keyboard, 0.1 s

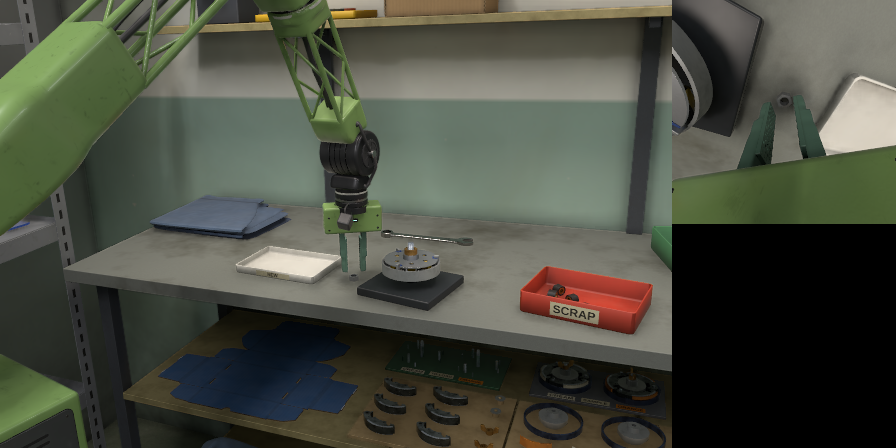R 15 492 1266, 0 100 -1, -100 0 -8, 25. Base. Camera 511, -1 30 96, 100 4 0

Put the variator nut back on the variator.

> f5
